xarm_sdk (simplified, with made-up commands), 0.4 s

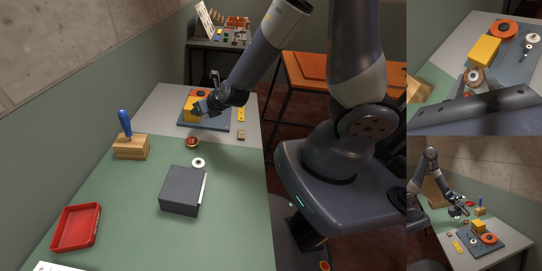R 390 -297 132, 31 -67 -67, -90 -43 1, 45. Base. Camera 485 276 534, -15 -72 -68, -98 17 3
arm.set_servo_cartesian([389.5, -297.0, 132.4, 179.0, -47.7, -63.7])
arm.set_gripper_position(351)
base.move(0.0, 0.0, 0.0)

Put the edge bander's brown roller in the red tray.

arm.set_servo_cartesian([472.1, -221.1, 134.2, 179.6, -47.7, -51.1])
arm.set_gripper_position(305)
base.move(-0.1, 0.0, 0.0)
